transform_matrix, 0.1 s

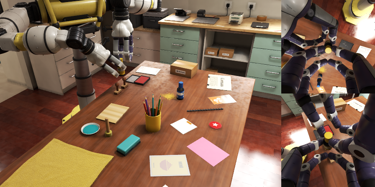R 775 13 147, -10 67 -73, 99 14 0, 34, tips 30 -29 235, 29 31 235, -29 11 229, -29 -12 229. L 788 60 212, -1 0 -100, -78 63 1, 19, tips 30 22 234, 29 -22 234, -29 -13 231, -29 11 230. Camera 1994 -514 739, -76 42 -50, 50 86 -3
right matrix: -0.102 0.990 -0.097 0.775 0.725 0.141 0.674 0.013 0.681 -0.002 -0.732 0.147; gripper: 0.034; thumb: 0.030 -0.029 0.235; index: 0.029 0.031 0.235; middle: -0.029 0.011 0.229; ring: -0.029 -0.012 0.229
left matrix: -0.625 -0.780 -0.009 0.788 -0.780 0.625 0.002 0.060 0.004 0.008 -1.000 0.212; gripper: 0.019; thumb: 0.030 0.022 0.234; index: 0.029 -0.022 0.234; middle: -0.029 -0.013 0.231; ring: -0.029 0.011 0.230

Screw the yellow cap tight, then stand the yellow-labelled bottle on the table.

right matrix: -0.106 0.989 -0.099 0.774 0.724 0.145 0.674 0.013 0.681 0.000 -0.732 0.148; gripper: 0.020; thumb: 0.029 -0.013 0.229; index: 0.031 0.008 0.227; middle: -0.029 0.008 0.228; ring: -0.029 -0.010 0.228
left matrix: -0.676 -0.737 0.000 0.792 -0.737 0.676 -0.001 0.059 0.000 -0.001 -1.000 0.212; gripper: 0.005; thumb: 0.030 0.021 0.234; index: 0.029 -0.021 0.234; middle: -0.029 -0.013 0.230; ring: -0.029 0.012 0.230
